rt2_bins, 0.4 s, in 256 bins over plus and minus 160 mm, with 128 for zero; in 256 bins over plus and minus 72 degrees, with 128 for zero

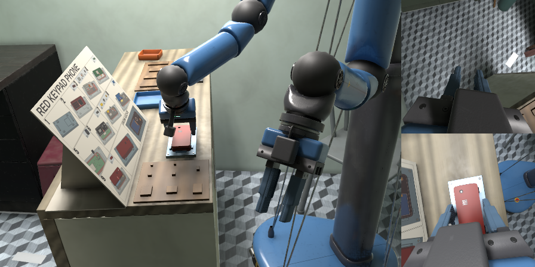R 502 -1 43, -10 -46 -88, -98 21 0, 58. L 425 526 171, 43 38 -82, 67 -74 0, 30. Base. Camera 608 967 592, -14 -85 -50, -98 20 -6

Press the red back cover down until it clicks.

0 128 128 133 128 128 128 96 128 128 128 128 128 128 173 128 128 128
